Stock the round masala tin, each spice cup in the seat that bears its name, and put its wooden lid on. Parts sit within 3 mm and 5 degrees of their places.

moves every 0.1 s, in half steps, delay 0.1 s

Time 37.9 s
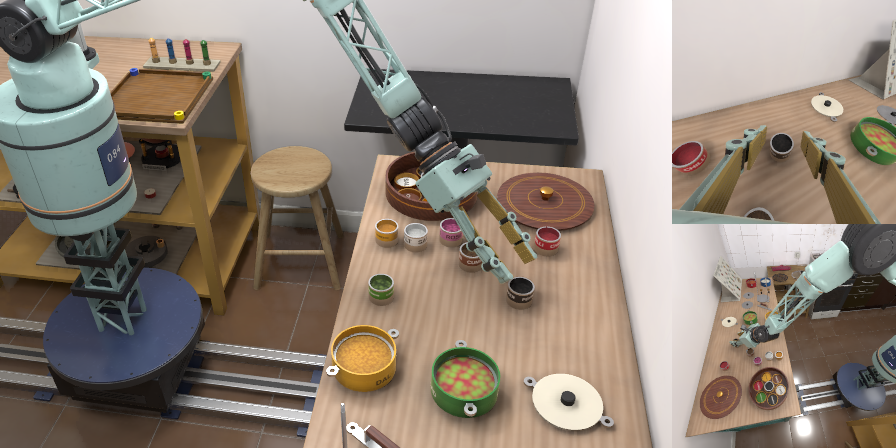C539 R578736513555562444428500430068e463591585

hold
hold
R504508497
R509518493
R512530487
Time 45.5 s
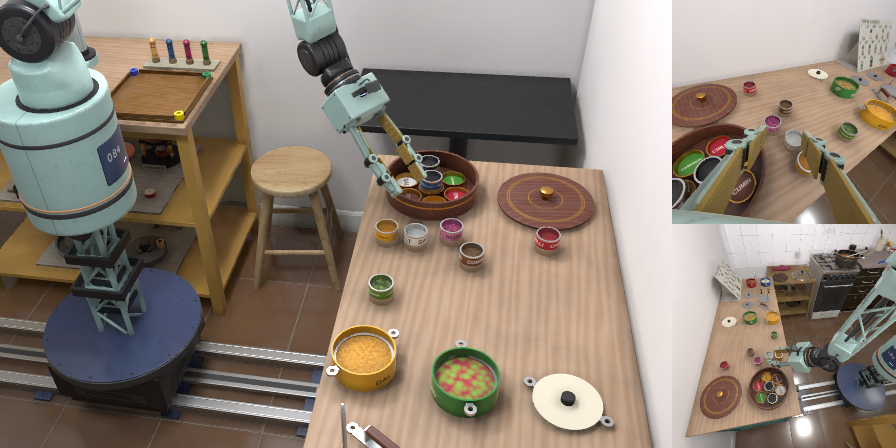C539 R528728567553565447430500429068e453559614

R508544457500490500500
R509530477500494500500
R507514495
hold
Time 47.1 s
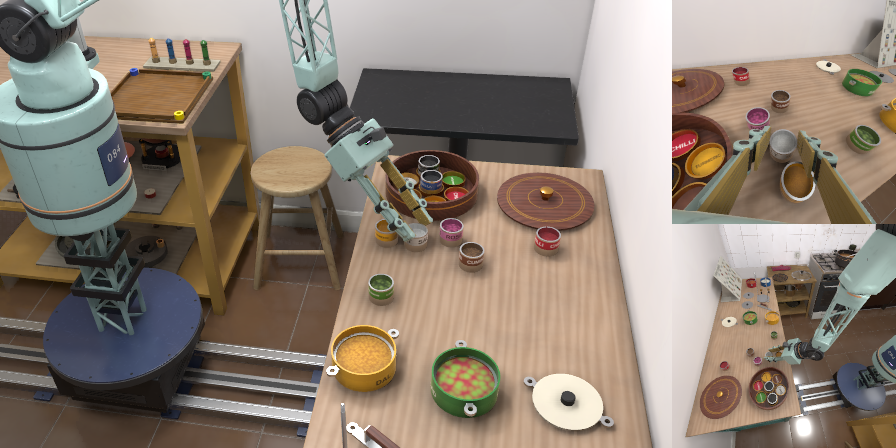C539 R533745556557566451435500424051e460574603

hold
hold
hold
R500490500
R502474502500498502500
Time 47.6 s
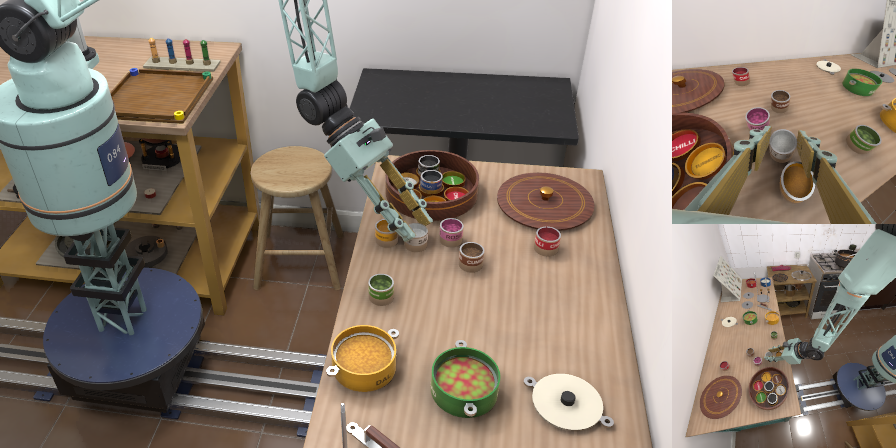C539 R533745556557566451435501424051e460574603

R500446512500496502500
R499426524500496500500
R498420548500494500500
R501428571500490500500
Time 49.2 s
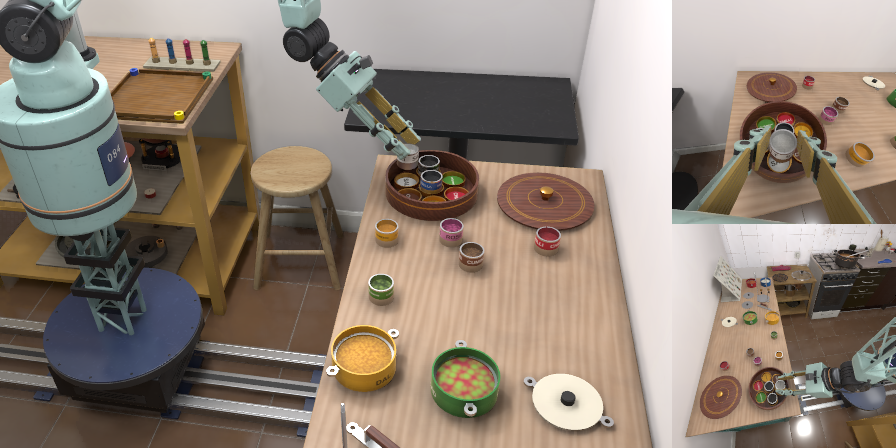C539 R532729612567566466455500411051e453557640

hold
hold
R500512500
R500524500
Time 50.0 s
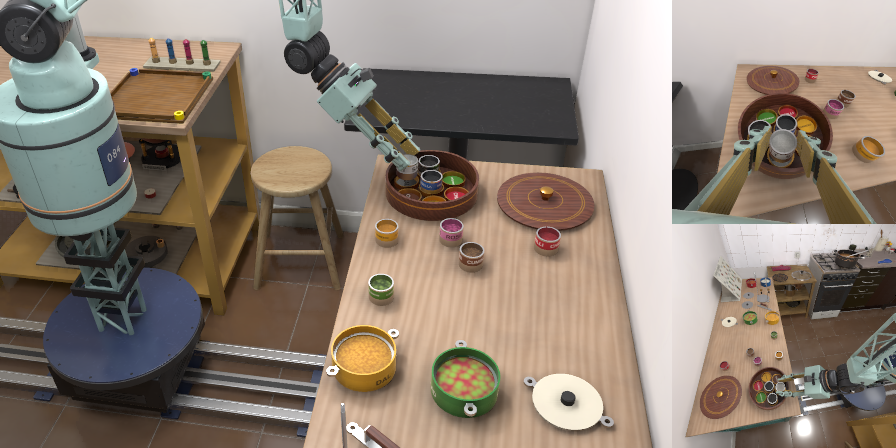C539 R532738612567566466455500411051e459565640

R500526500
R500518500500500500510
R498510500500500500505
hold
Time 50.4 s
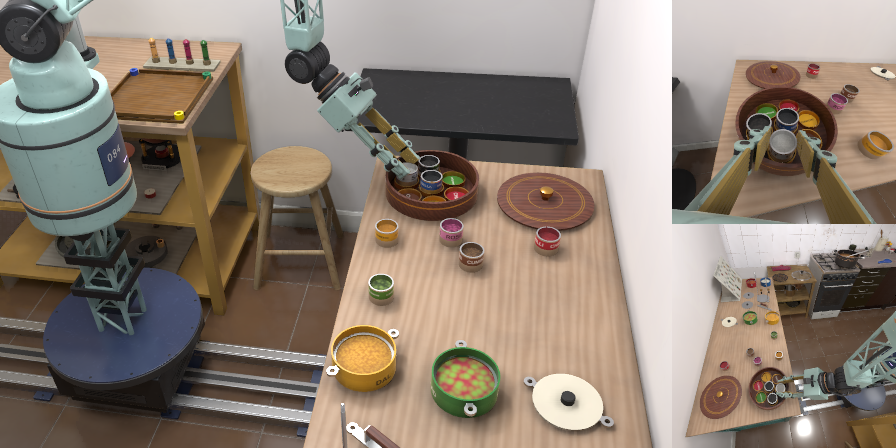C539 R532742612567566466455500411051e461569640

R500502500
hold
hold
R498488502
R492474503500500500512
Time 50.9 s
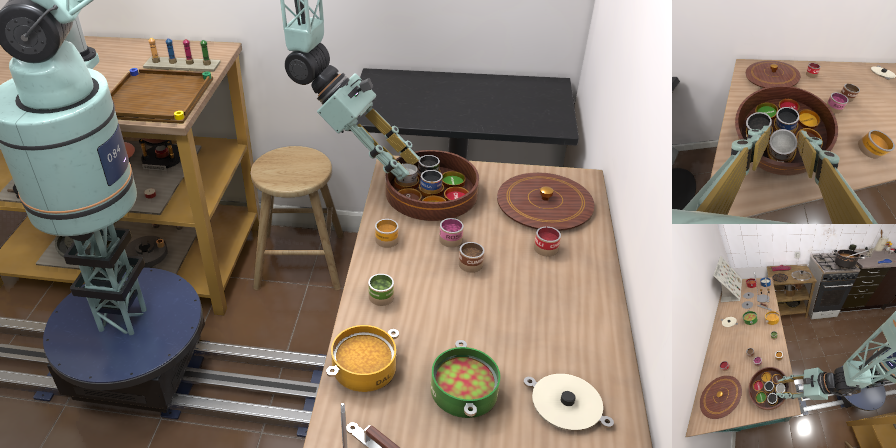C539 R532742612567566466455500411056e461569640

R484448502500502500500
R477432493500504500500
R466430465500508500500
R460444436500512500500
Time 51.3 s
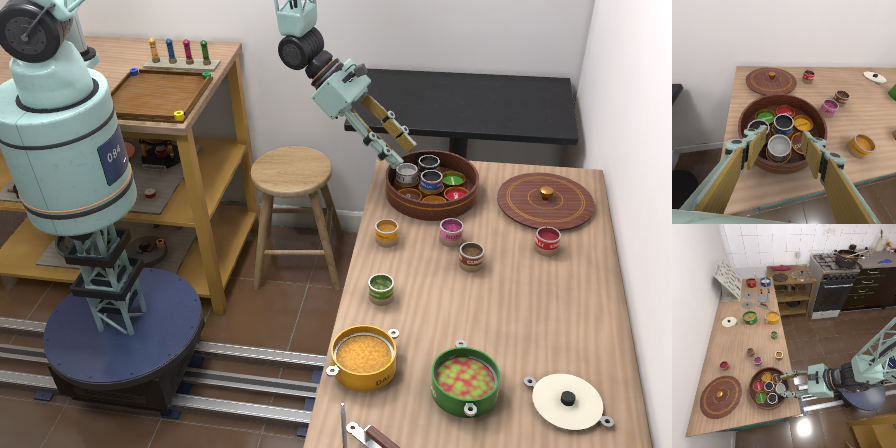C539 R528731612567566465453500411068e455561641

R459468412500512500500
R460488400500514500500
R463500394500514500500
R463504396498514502500
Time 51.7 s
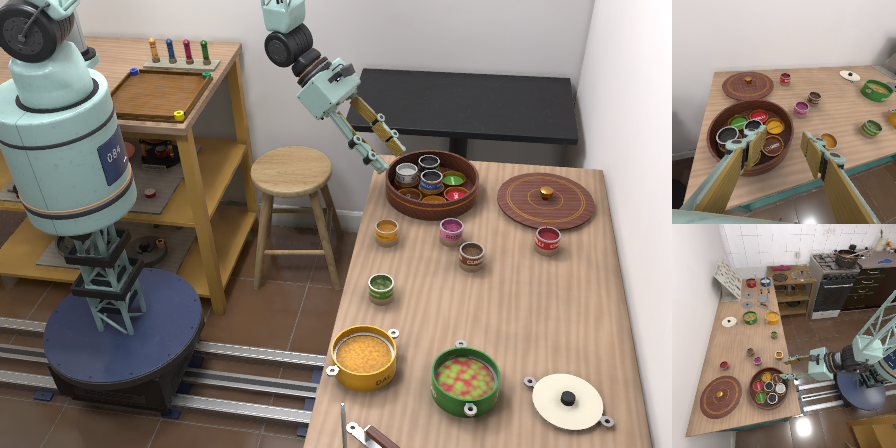C539 R519725593563566460446501416068e449552630

R465510397498514500500
R473520400498514500500
R485534413498514500500
R497544431498512500500
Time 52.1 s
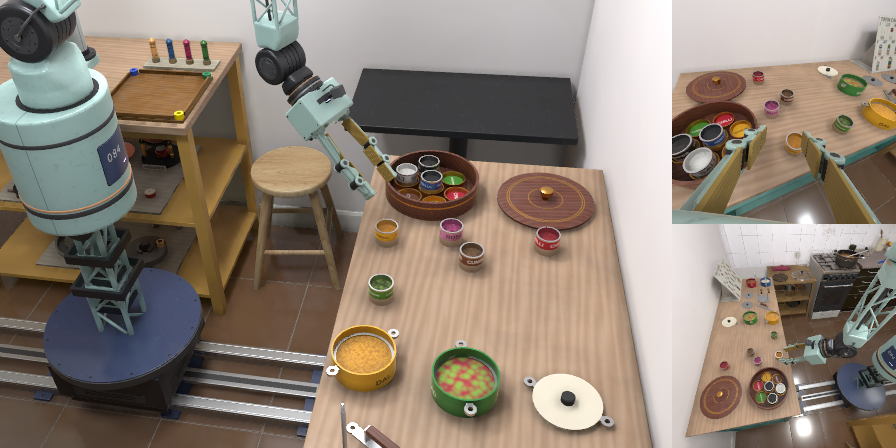C539 R512728571560566454439501421068e449554614

R505542458498508502500
R507530479
R505514495498504500500
hold
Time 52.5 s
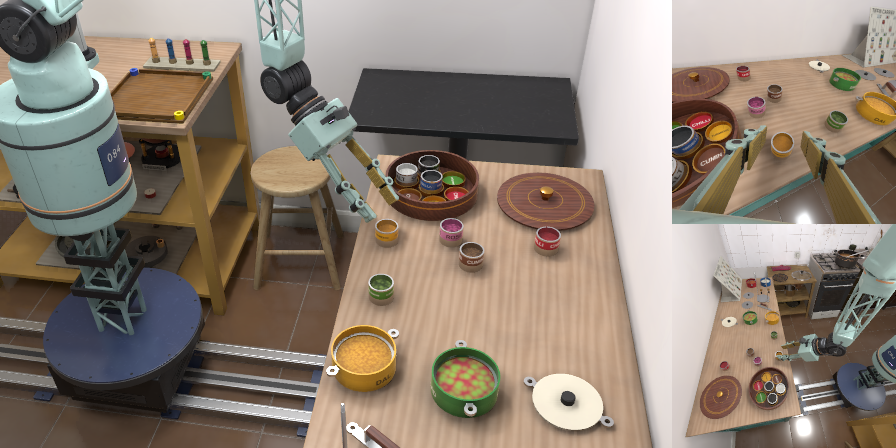C539 R513736563557566451435500424068e454563607

hold
hold
R504508497
R507518495
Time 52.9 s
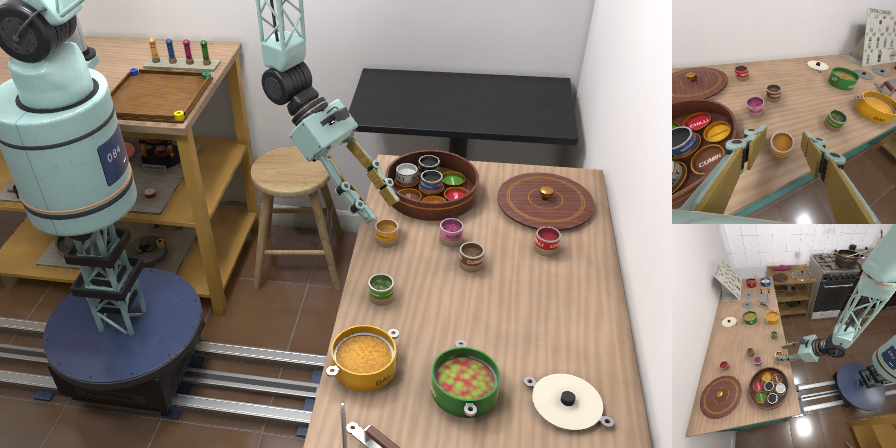C539 R514736563557566450434500425068e455563607

R511528491
R513534490
R511532489
R509522493500498500479
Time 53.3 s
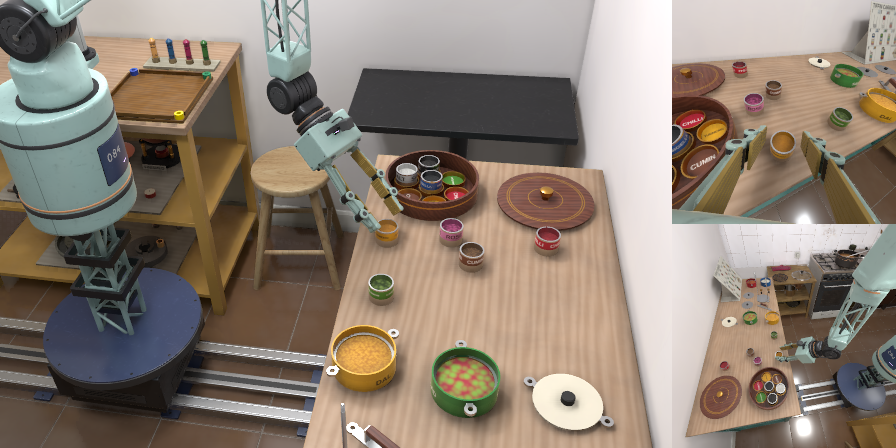C539 R516743561556566450434500425068e458570605

R504512497
R502508498
hold
hold
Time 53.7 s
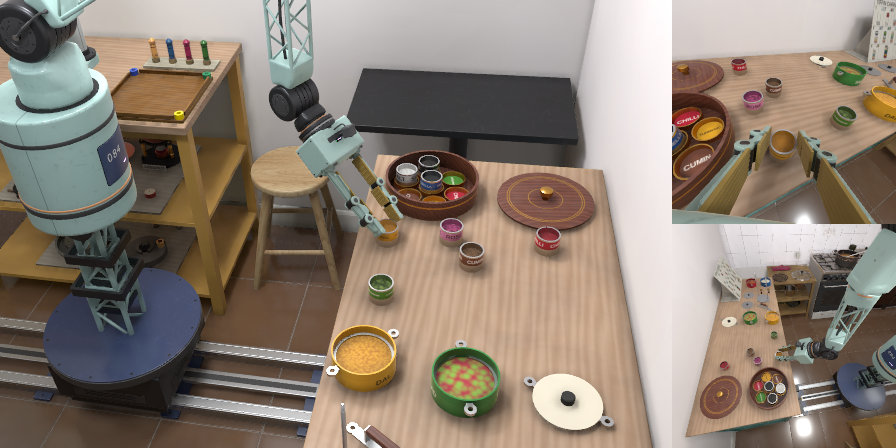C539 R517745560557566451435500424050e459572604

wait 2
R500488500
R502474500500502500500
R505450505500504500500
R513432512500508500500
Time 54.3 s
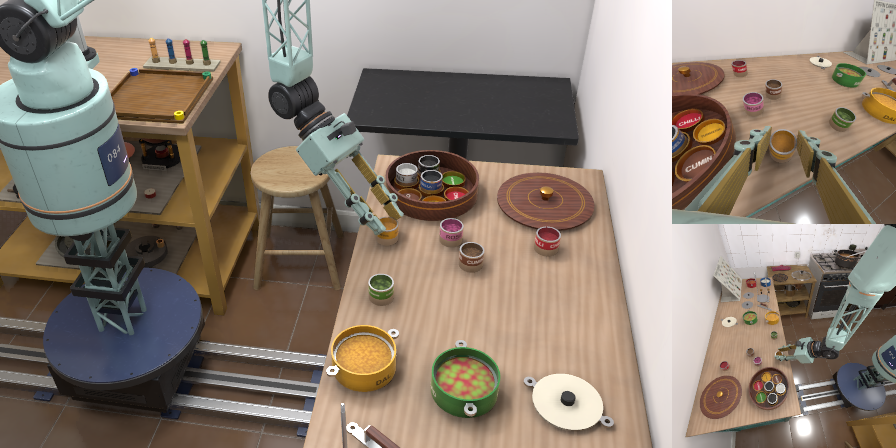C539 R517741560557566450434500425050e456567606

R529420526500512500500
R545424542500514502500
R561446556500518502500
R574468566498518500500
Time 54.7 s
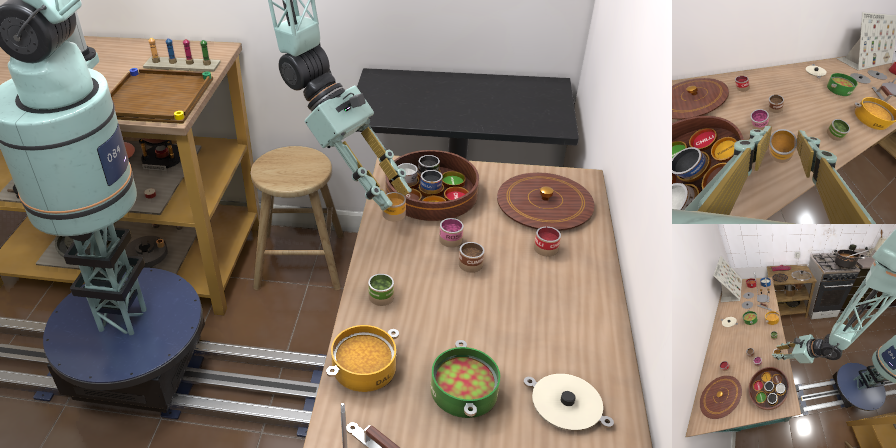C539 R522727565553566447429500429050e451556614

R580490571498518498500
R577502572498516498500
R568512565498514498500
R560518552500512498500
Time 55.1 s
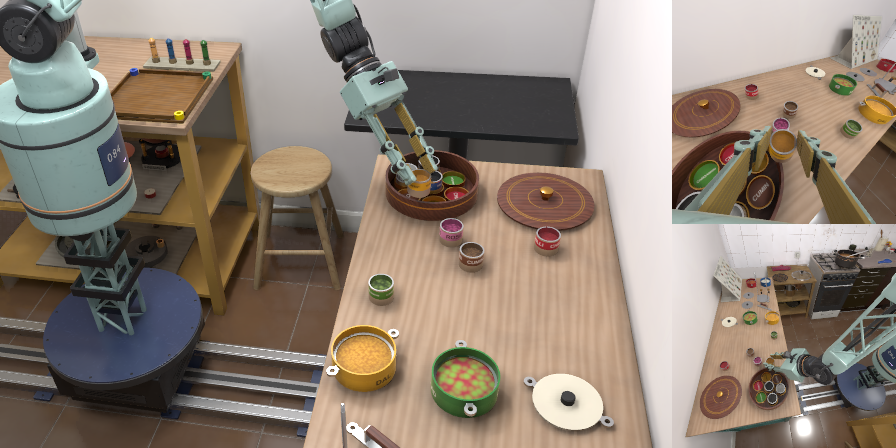C539 R540724582544567439419499441050e456561635

R538522533501508496500
R518520514501504496500
R505512505
R500504500
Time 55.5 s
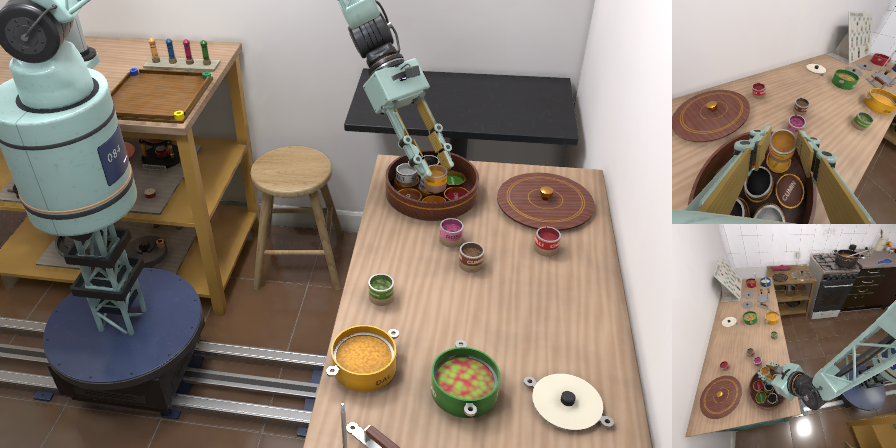C539 R547728588540566436416500447050e460567640

hold
hold
R500512500
R500526500
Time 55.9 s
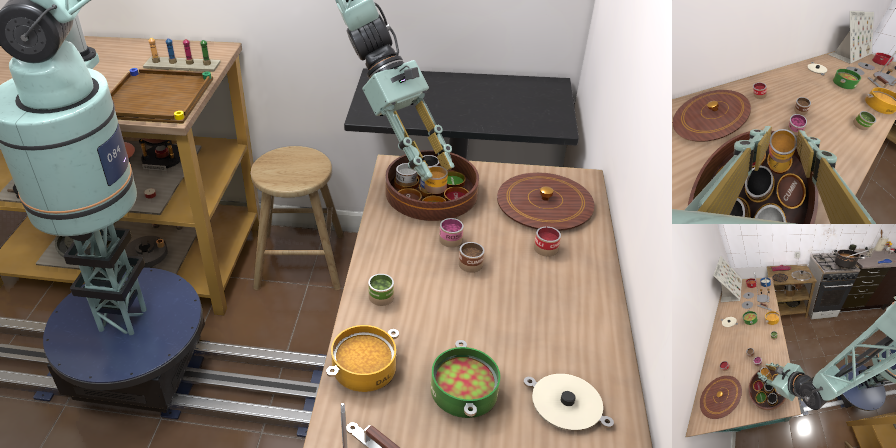C539 R547729588541566437416500446050e460568639

R498540500
R498546500
R498544502
R498538502
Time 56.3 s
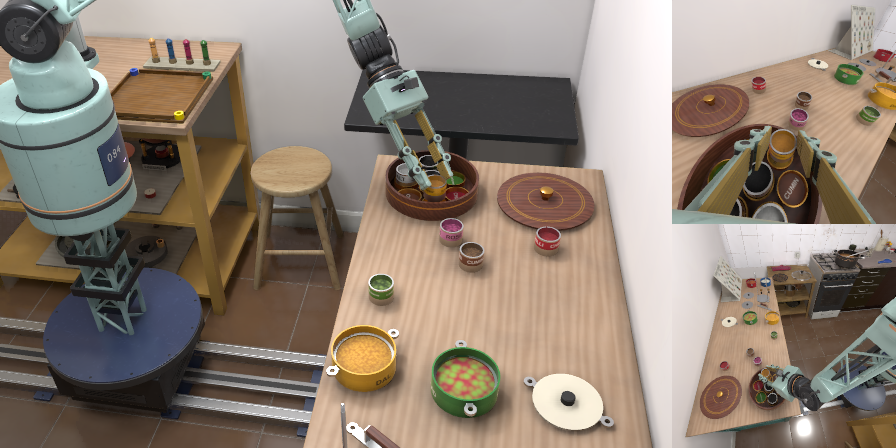C539 R547736588541566437416500446050e463573640

R500528500
R500518500500500500510
R500510500500500500505
hold
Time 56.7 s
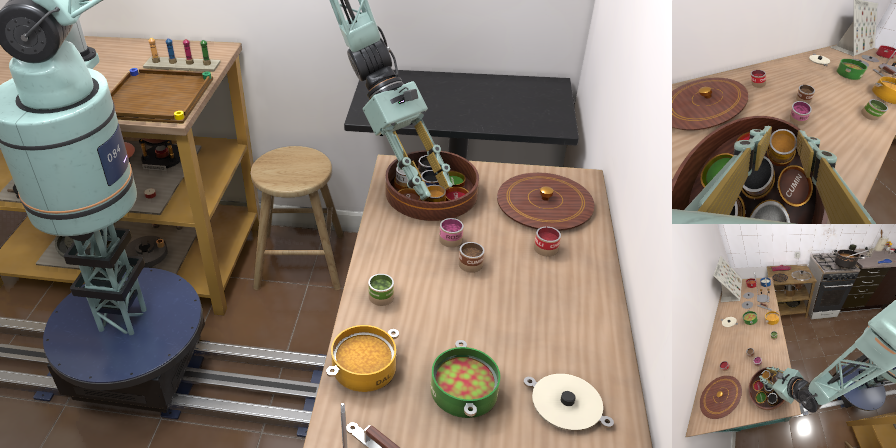C539 R547742588541565436416500446057e466578640

R500502500
hold
hold
R500490502
R500476502500498500512
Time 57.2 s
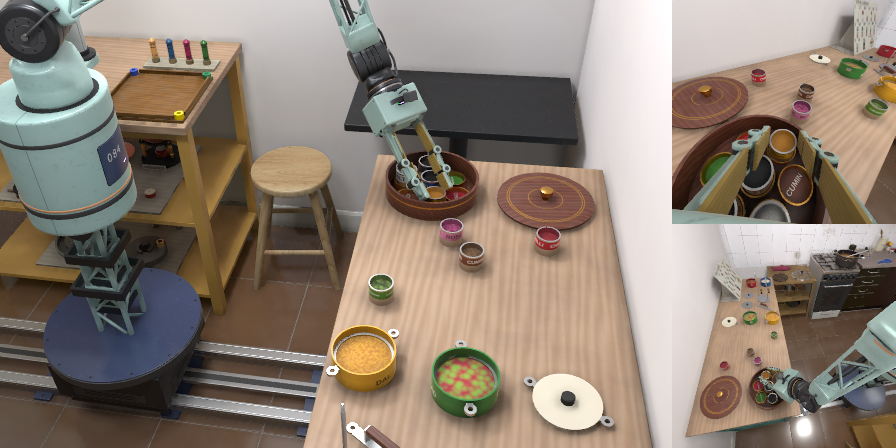C539 R547743588541566436416500446056e466578640

R508454499500494500500
R521440493500490500500
R543442475500486500500
R566454456498482498500
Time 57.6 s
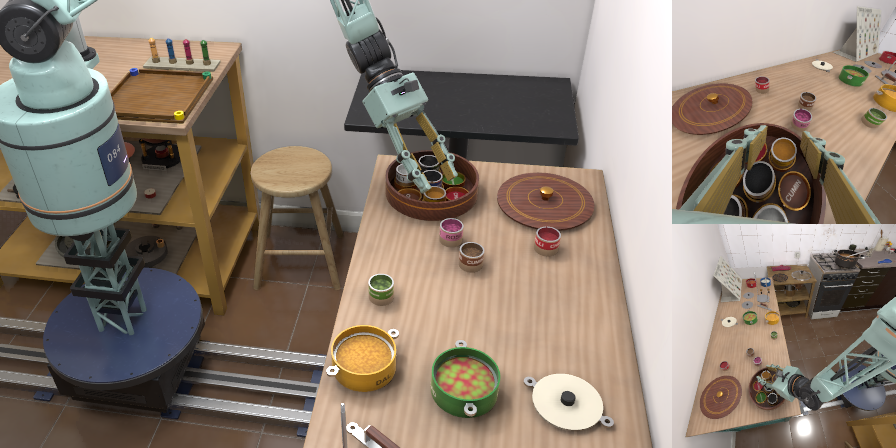C539 R549734588544565438418500443068e463572639

R580472442498480498500
R584484440499480496500
R585494438499482496500
R585500436499480496500
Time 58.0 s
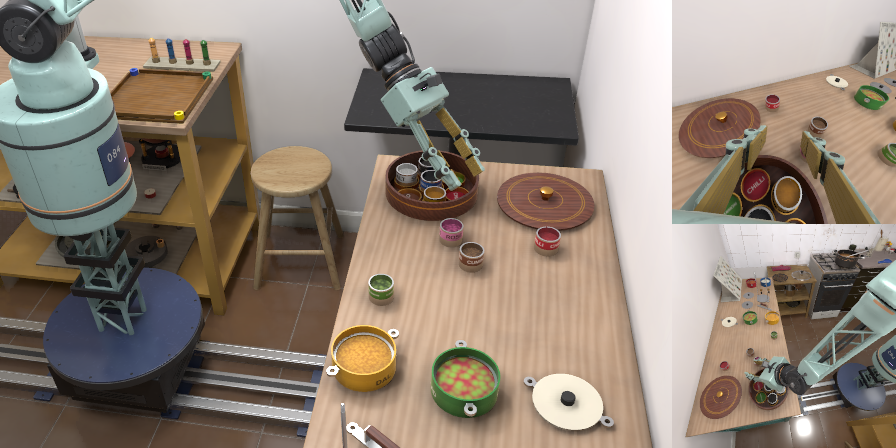C539 R566727576552564444427500432068e463572625

R585500436499480496500
R583502436499480494500
R587508439499480494500
R582516440499480494500
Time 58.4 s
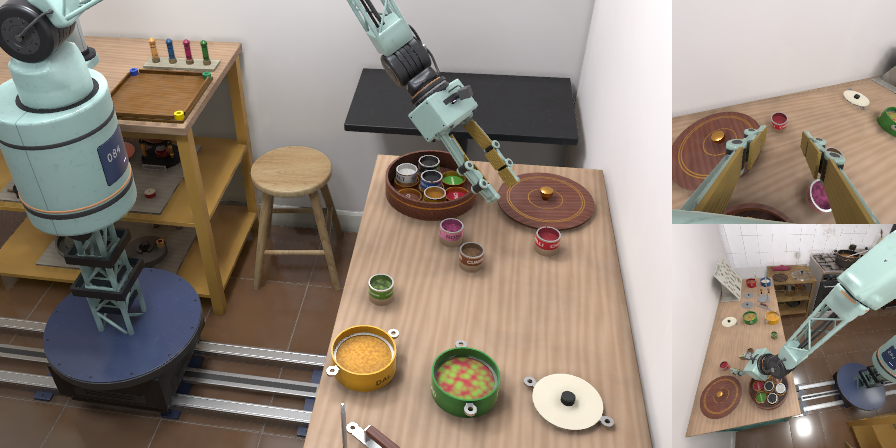C539 R584727562559563450436499423068e465580613

R571526447499480494500
R558532457499484494500
R540532471499488496500
R522526487499492496500
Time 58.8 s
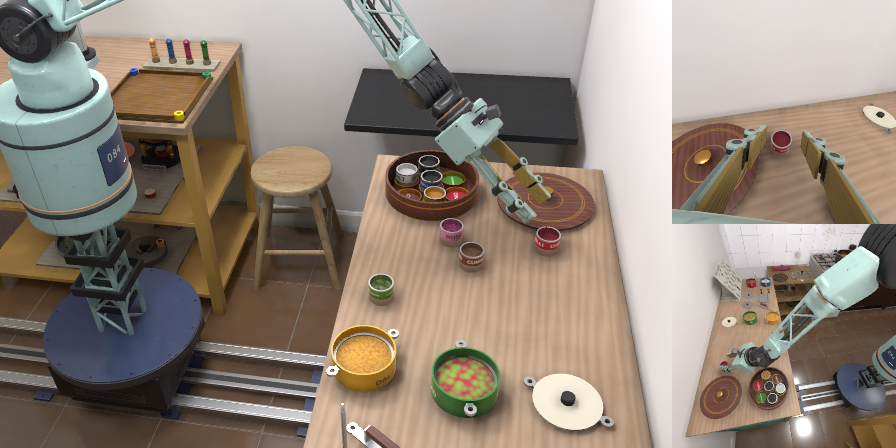C539 R598733552565562456445500417068e469591604

R509512495
hold
hold
hold
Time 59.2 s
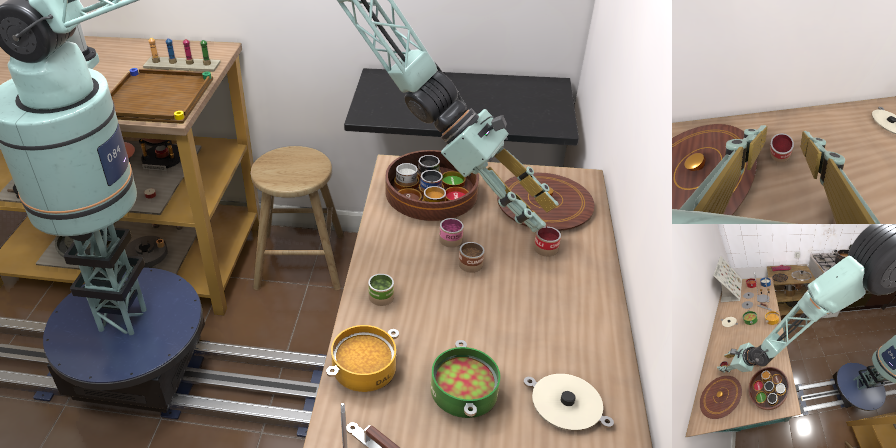C539 R600735551567561458447500415068e470593603

R504508497
R509518493
R513530492
R515532492
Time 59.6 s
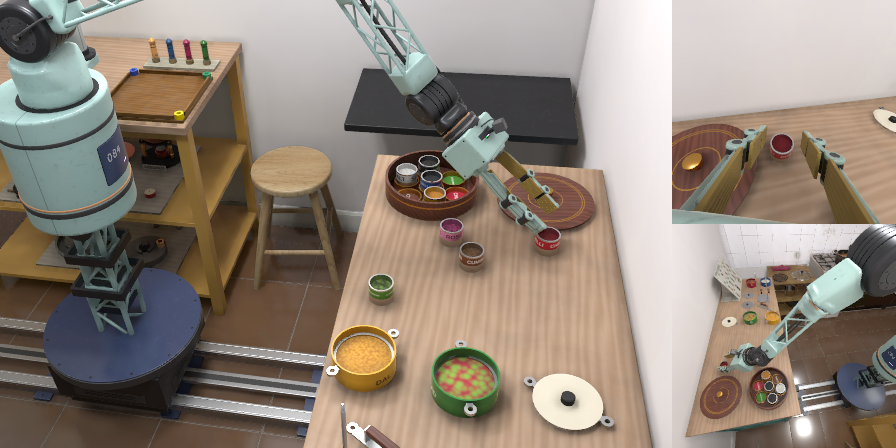C539 R601737550567561458447500415068e470595602

R515528492
R511524493500500500480
R506512497
R502508500
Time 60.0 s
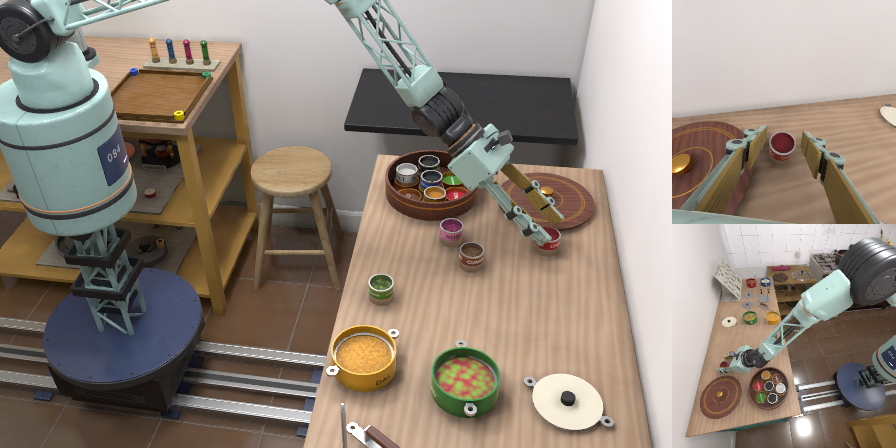C539 R604743549567561458447500415068e472602601

hold
hold
hold
hold
R500490500
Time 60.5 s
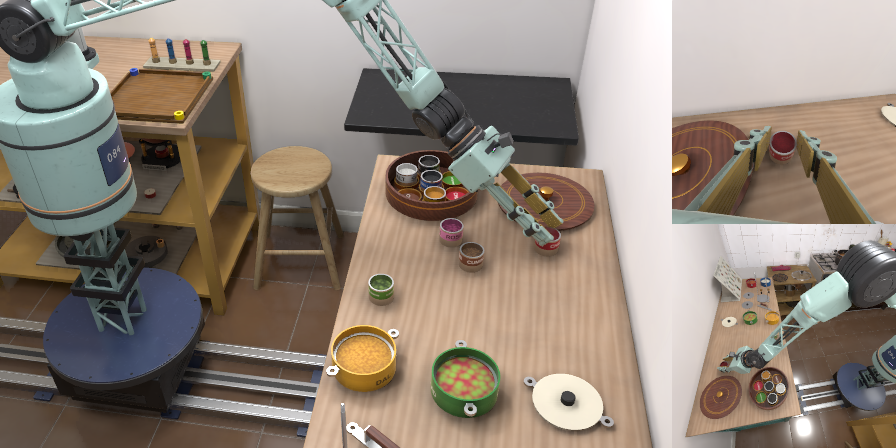C539 R604744549567561458447500415051e473603601

R498474502
R493448507500498500500
R486430514
R472420531500498500500
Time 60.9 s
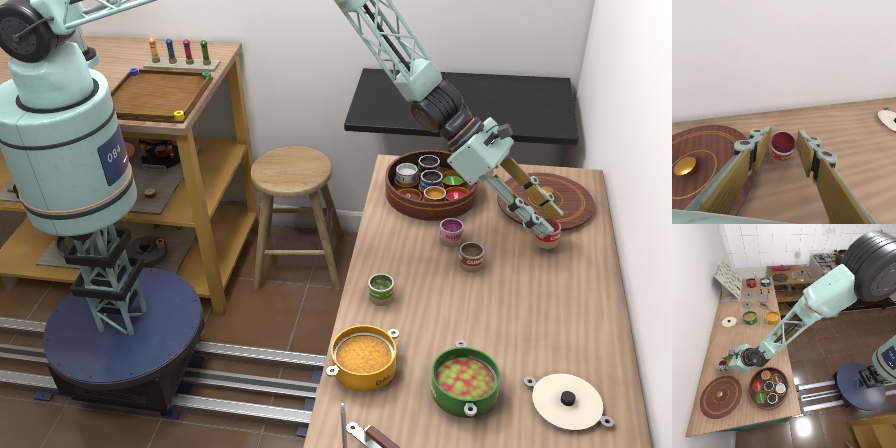C539 R603737550568560458448500415051e471598601

R456426547500496502500
R442444561500496502500
R433462570502496502500
R430480574500496502500
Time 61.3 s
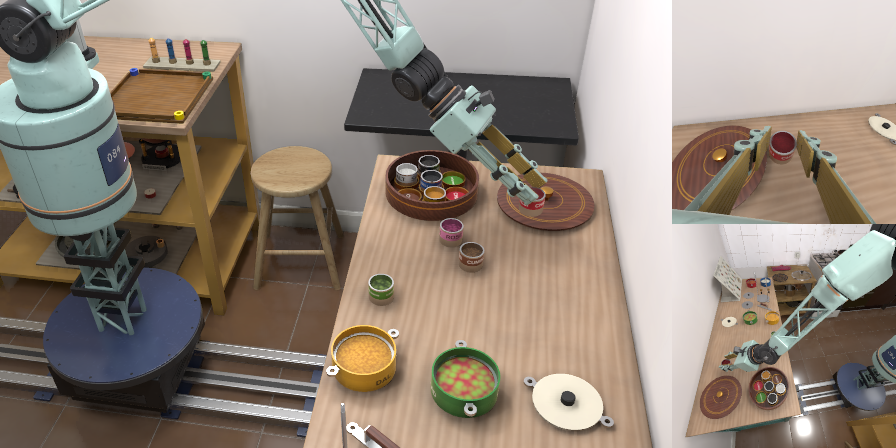C539 R591722562570560461451501413051e463577608

R428490577500496502500
R428500577500496502500
R428502577500496502500
R426504577502496502500
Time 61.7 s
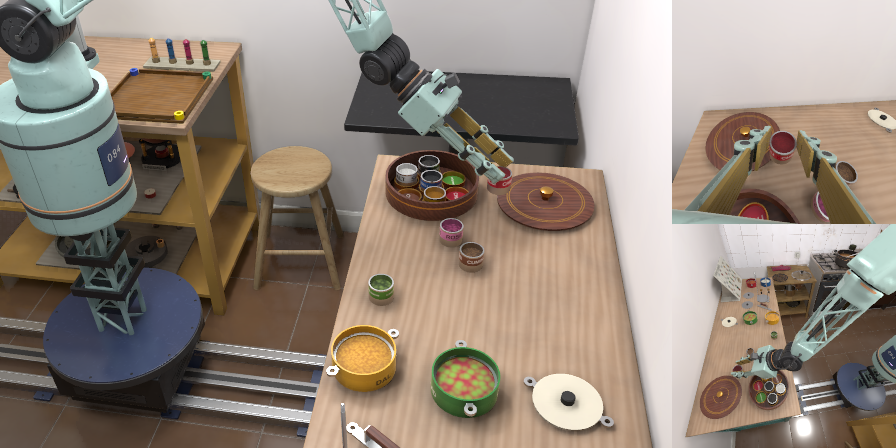C539 R576721579572559463454500411051e459567617

R428508575502496502500
R437520568499496504500
R450530556499496504500
R469532534
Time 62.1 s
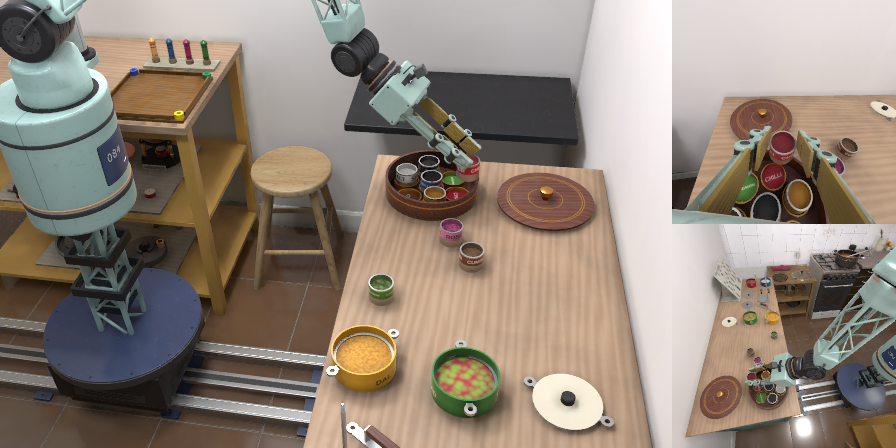C539 R562724594572560466457500410051e457564626

R484526514502498500500
R495518505
hold
hold
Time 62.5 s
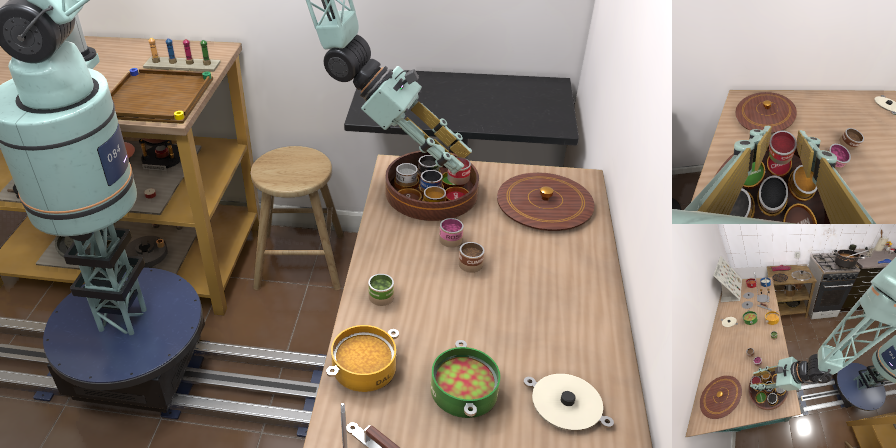C539 R560728596573560467458500409051e459566626

hold
R500512500
R500526500
R500540500
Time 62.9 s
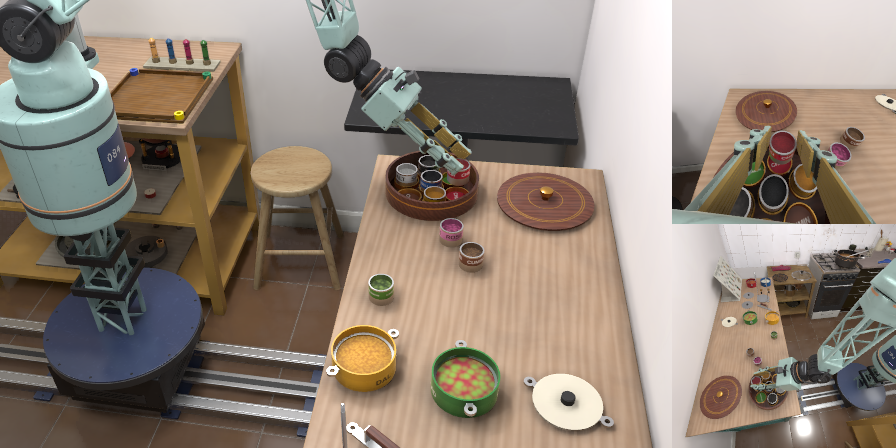C539 R560729596572561467458500409051e459566626

R498544500
R498544500
R500536500
R500526500
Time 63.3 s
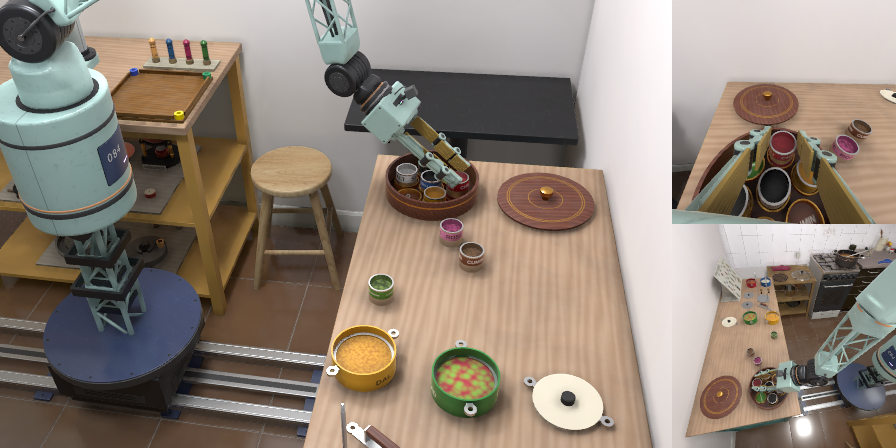C539 R560738595572560467458500409051e464574626

R500518500500500500510
R500510500500500500505
hold
hold
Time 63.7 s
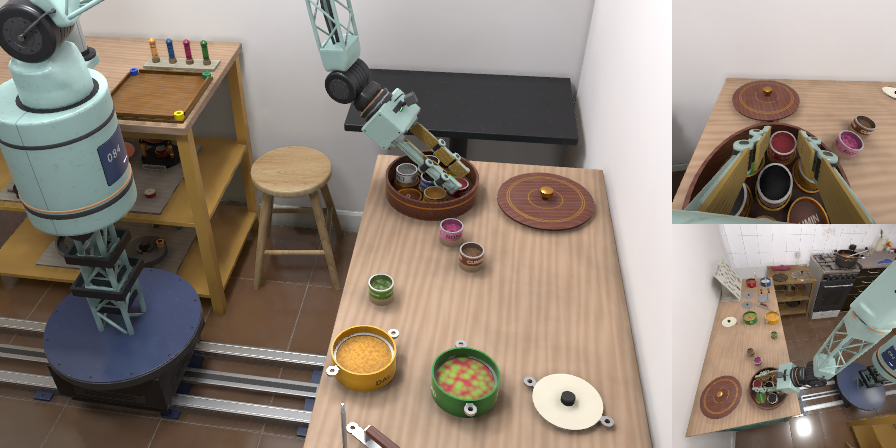C539 R560742596573560467458500409056e466578626

hold
hold
R498492500
R494478499500502500512
R487458490500508500500
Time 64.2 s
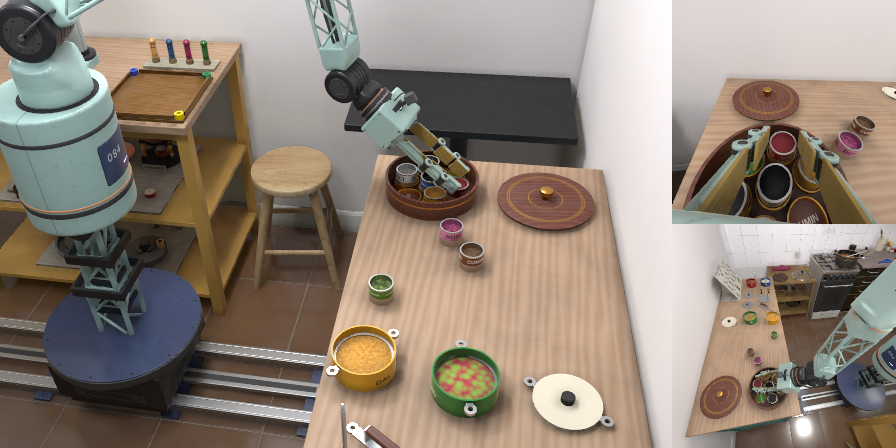C539 R560740595572560466458500409056e465576626

R485444478500514502500
R485446448502520502500
R488456422501526504500
R494476404501530504500
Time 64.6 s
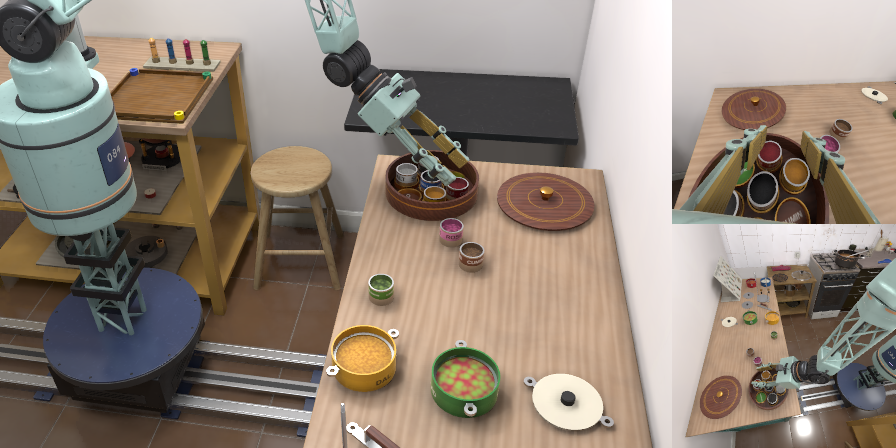C539 R557730588568561459448501415068e460568626

R499490401500530502500
R499500395500530502500
R501502395500528502500
R501504397500528502500
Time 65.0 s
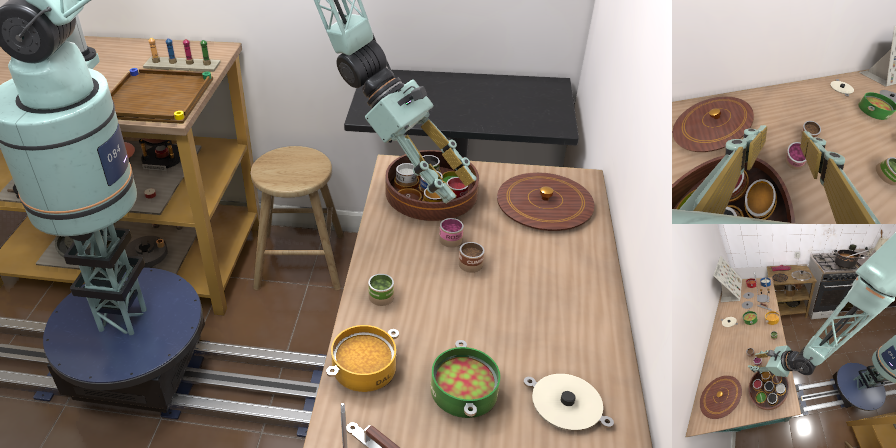C539 R557728564556563446430501429068e459568616

R503514402500530502500
R507526414500526502500
R509532433498522502500
R508528455498514500500
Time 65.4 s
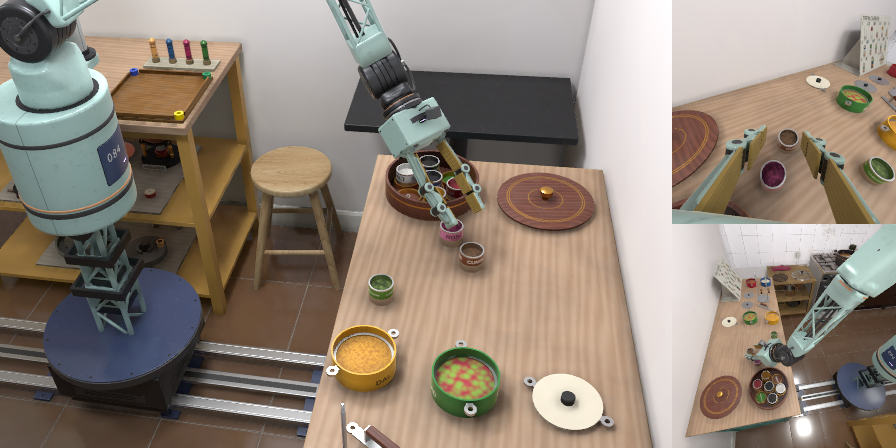C539 R558732547545565439419500441068e461573610

R507524477498508500500
R503512492
R502506500
hold
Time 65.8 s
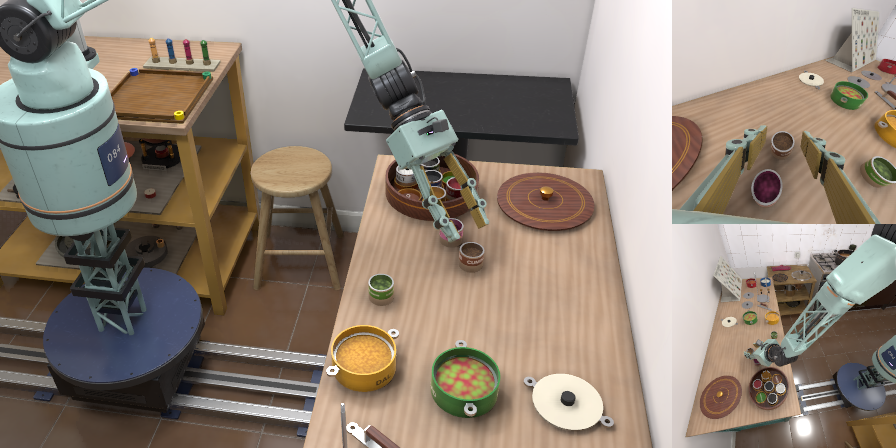C539 R559736543542565436416500445068e464579608

hold
R502508496
R505518491
R508530485
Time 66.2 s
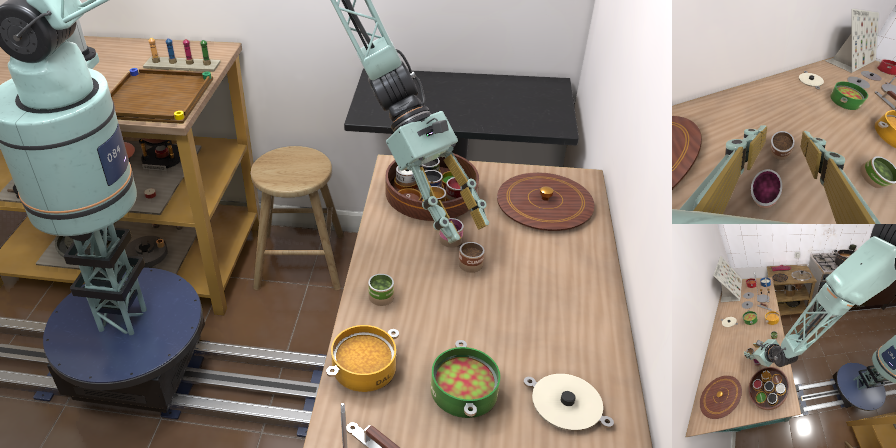C539 R559737542542564436416500445068e465580608

R508532485
R508530487
R507524489500500498479
R505514493
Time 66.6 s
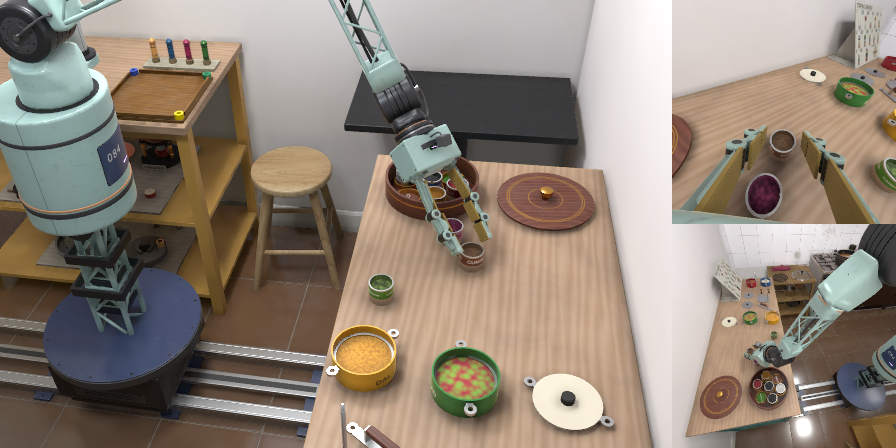C539 R561744539541564436416500446068e468587605

hold
R500502500
hold
hold
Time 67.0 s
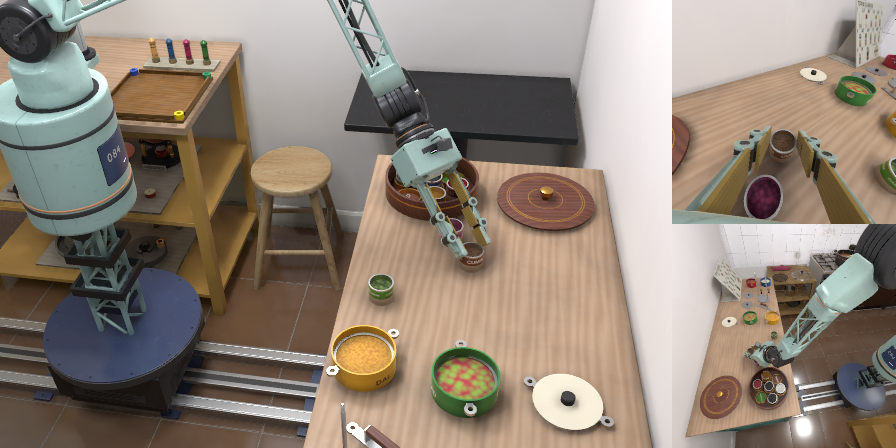C539 R561744539542564436416500446051e468588605

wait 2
R500490500
R498474502500502500500
R495448509500508500500
R491430519500514502500
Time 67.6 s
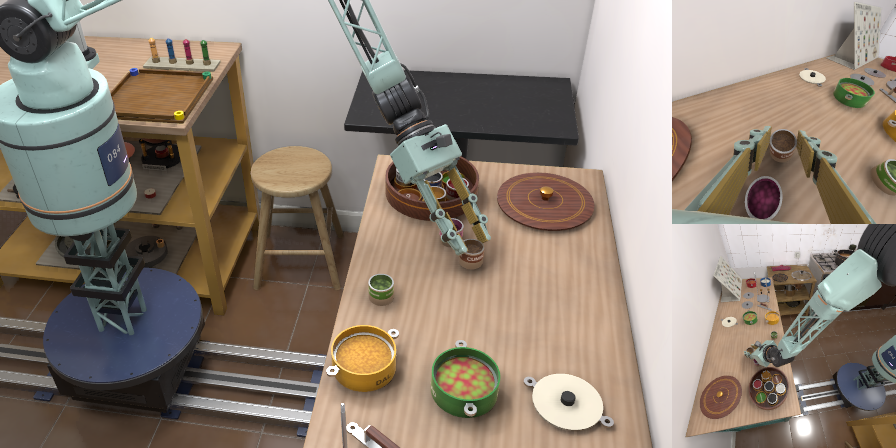C539 R561739539541564435415501447051e466584606

R483422540500522502500
R474426561500528502500
R465442580498532502500
R460460592498534502500
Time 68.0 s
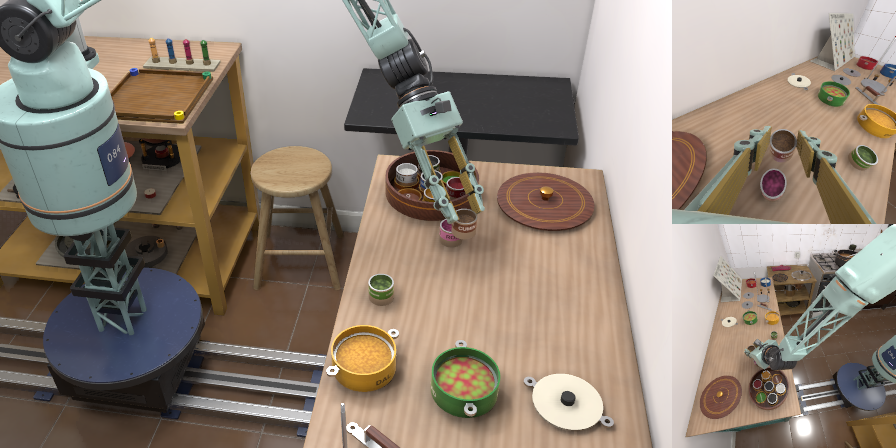C539 R556724551529565430407501462051e463573618

R457480597498534502500
R455490599498534502500
R455496599500534502500
R455502601500534502500
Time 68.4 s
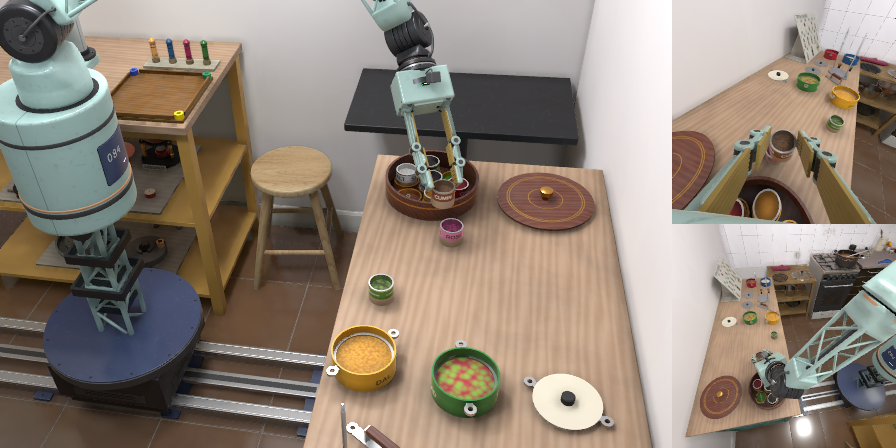C539 R547721569515564425402501482051e463573631

R453504599499536504500
R455510599499536504500
R461518588500534502500
R467528572500530502500
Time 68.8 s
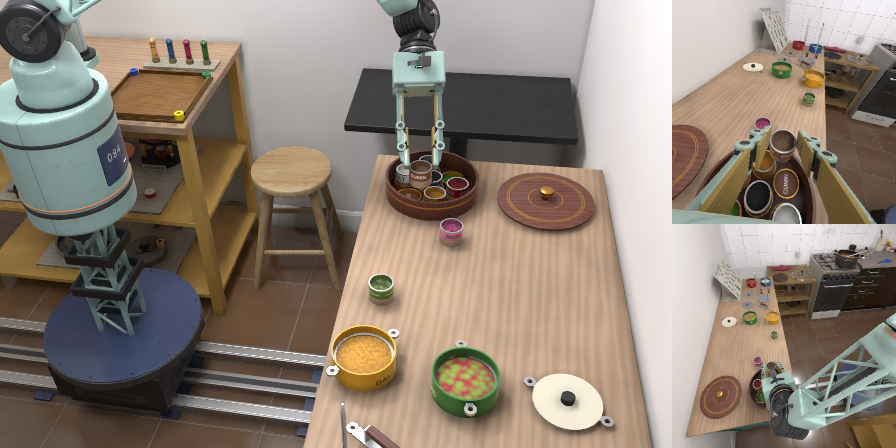C539 R537723591494564423400501509051e466579649

R478532546500520502500
R491528523500512500500
R497516508502506500500
hold
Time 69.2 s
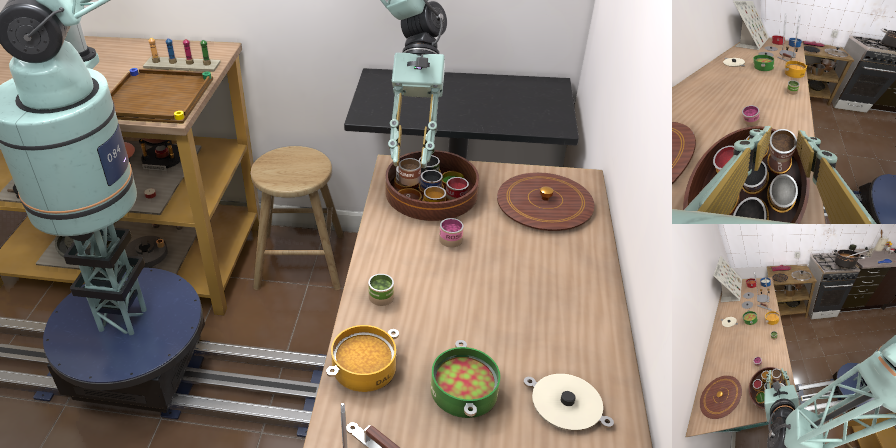C539 R534728597485563424402500519051e469586652

hold
R500500500
R500502500
R500512500
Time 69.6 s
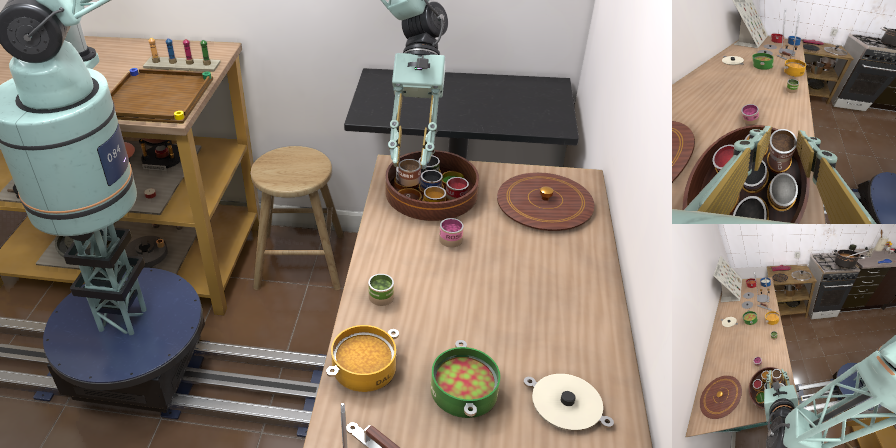C539 R534728597485564425402500519051e469586652

R500524500
R500538500
R500546500
R500544500
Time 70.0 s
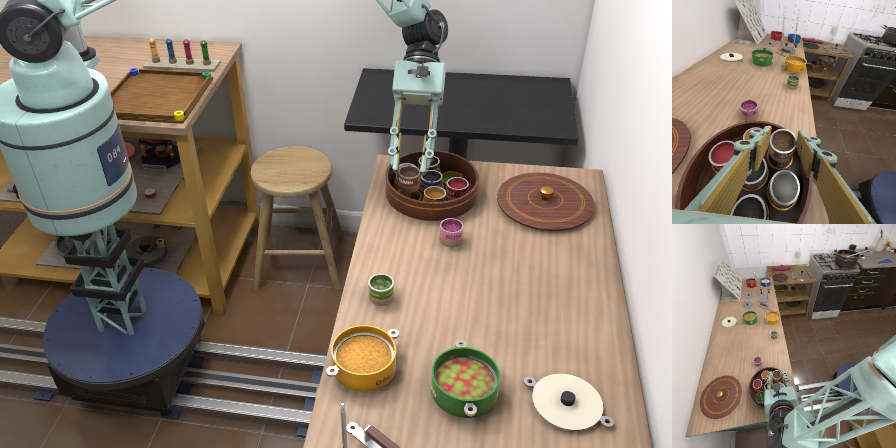C539 R534735597485564424402499519051e471591652

R500538502
R500528502
R500518500500498498510
R500508500500500498505
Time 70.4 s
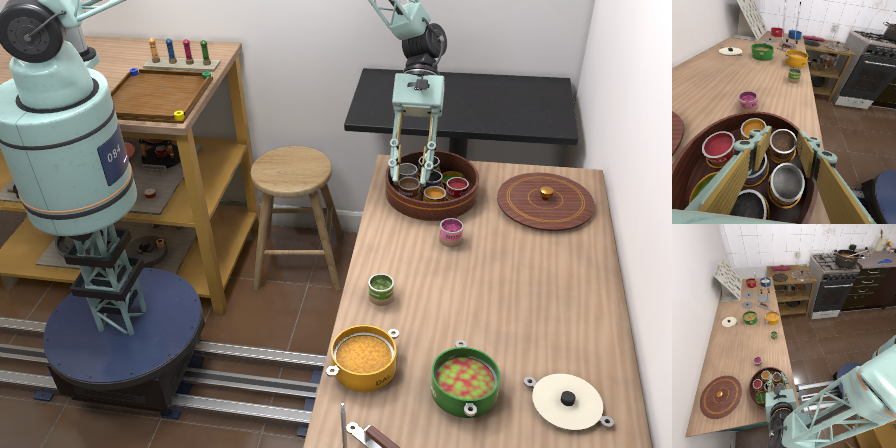C539 R534742597485564424402500519051e473596653

R500504500
hold
hold
hold
R500488502500498500500
